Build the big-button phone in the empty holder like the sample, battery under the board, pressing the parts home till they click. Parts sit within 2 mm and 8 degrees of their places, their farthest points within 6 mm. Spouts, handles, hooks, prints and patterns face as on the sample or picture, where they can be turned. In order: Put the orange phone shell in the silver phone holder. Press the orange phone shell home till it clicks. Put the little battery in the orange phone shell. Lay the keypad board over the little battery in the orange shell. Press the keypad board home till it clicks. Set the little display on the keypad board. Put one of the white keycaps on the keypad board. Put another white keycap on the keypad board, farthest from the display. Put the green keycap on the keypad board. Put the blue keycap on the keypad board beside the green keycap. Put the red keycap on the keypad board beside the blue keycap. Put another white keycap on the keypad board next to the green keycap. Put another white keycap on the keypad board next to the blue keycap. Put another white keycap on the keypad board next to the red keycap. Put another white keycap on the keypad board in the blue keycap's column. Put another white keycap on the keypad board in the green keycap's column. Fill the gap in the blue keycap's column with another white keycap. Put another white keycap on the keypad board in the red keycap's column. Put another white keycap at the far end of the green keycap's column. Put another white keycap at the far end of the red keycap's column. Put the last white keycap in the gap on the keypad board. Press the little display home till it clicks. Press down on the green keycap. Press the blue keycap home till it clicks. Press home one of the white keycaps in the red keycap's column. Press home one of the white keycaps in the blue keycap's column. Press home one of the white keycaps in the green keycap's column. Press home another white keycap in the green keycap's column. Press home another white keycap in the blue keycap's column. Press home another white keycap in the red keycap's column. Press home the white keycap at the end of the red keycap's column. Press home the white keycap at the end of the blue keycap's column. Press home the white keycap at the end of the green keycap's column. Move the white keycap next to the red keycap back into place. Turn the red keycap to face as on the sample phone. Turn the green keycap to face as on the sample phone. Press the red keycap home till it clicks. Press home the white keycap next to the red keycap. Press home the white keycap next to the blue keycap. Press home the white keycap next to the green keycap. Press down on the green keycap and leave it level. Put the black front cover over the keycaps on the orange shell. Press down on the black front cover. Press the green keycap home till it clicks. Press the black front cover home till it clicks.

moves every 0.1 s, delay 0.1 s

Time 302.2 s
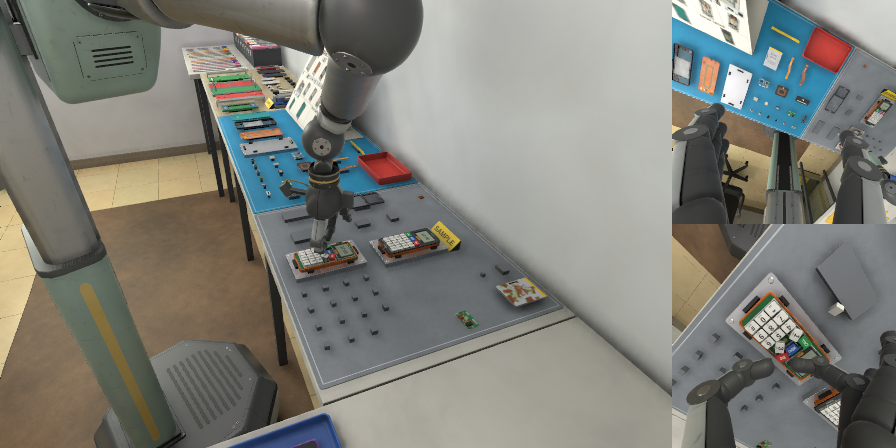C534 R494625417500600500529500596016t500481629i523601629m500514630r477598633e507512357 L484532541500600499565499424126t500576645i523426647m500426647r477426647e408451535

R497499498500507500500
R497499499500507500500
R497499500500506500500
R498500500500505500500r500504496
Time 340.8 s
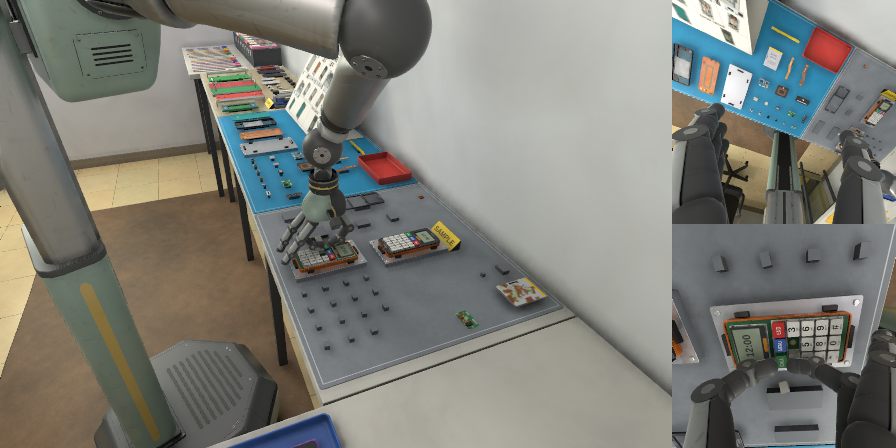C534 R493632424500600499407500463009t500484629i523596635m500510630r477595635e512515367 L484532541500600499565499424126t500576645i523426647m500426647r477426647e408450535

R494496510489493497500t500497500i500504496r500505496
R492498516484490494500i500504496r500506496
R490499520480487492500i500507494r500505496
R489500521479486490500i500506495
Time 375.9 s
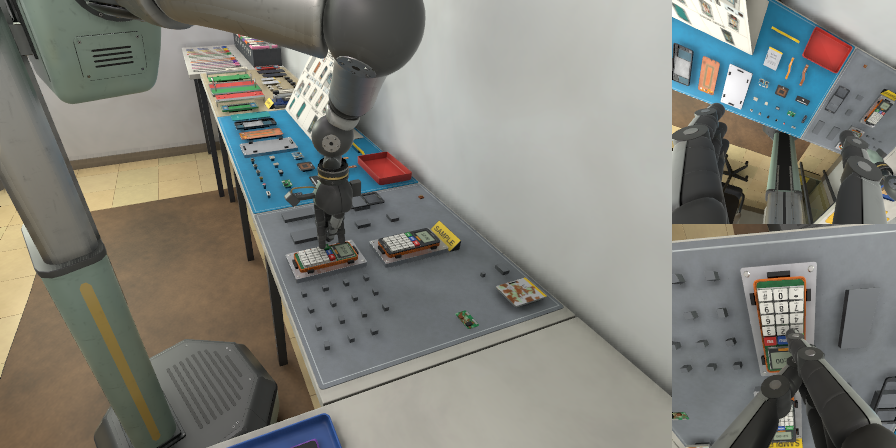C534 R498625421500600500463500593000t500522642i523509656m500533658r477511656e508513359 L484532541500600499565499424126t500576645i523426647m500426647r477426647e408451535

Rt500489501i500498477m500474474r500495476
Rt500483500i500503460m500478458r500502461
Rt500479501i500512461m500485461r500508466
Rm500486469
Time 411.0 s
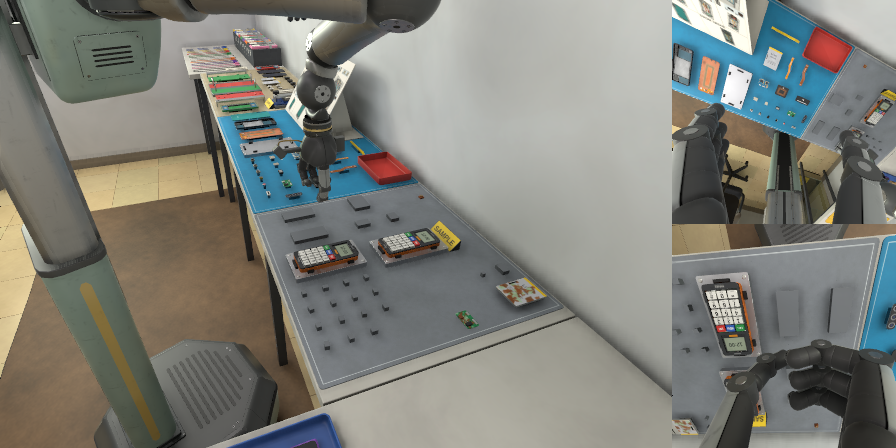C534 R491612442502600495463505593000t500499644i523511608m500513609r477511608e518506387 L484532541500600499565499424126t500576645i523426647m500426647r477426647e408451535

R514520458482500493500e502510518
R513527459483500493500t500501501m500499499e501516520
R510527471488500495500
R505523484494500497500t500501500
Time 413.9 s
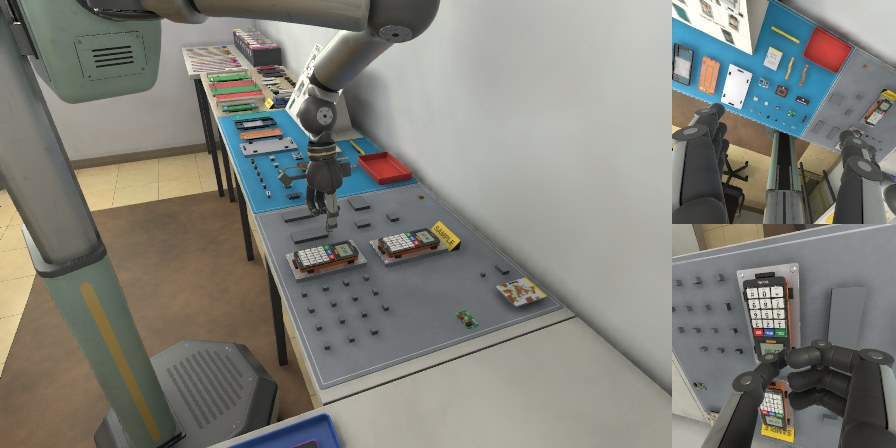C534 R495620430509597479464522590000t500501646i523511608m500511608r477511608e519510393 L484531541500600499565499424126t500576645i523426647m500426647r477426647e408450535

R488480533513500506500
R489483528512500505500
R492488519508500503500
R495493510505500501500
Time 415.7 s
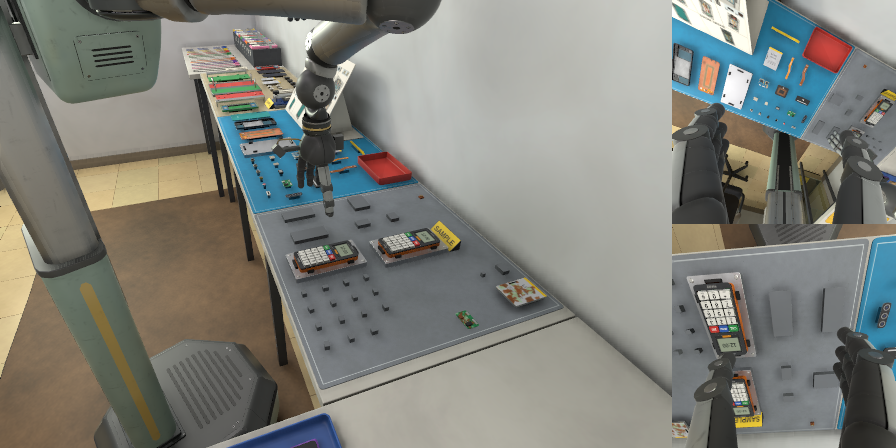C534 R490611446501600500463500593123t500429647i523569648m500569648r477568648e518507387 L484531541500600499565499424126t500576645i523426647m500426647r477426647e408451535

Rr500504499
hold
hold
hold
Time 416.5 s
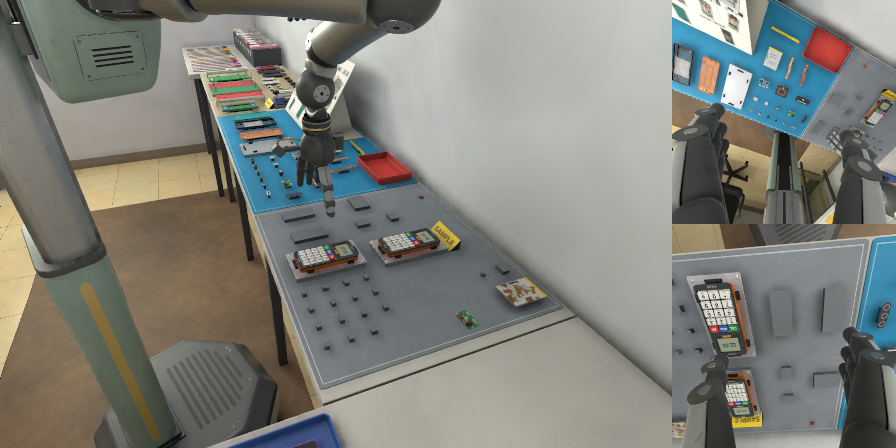C534 R490611446501600500463500593126t500424645i523574647m500574646r477574646e518507387 L484532541500600499565499424126t500576645i523426647m500426647r477426647e408451535

hold
hold
hold
hold
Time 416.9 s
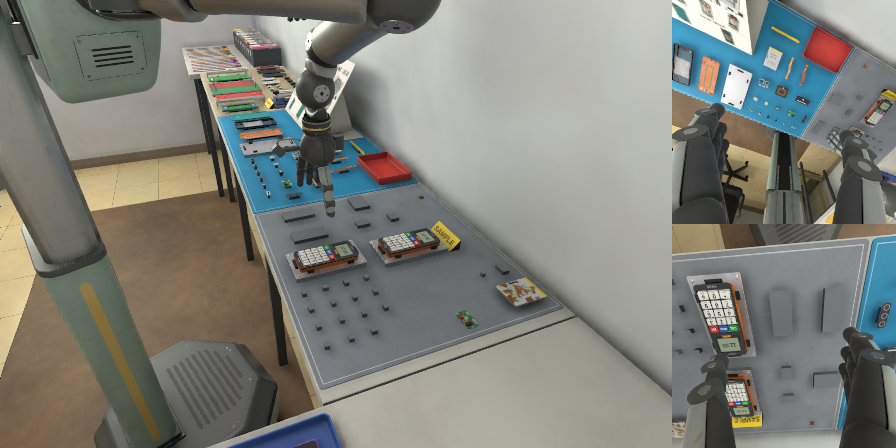C534 R490611446501600500463500593126t500424645i523574647m500574646r477574646e518507387 L484532541500600499565499424126t500576645i523426647m500426647r477426647e408451535

done
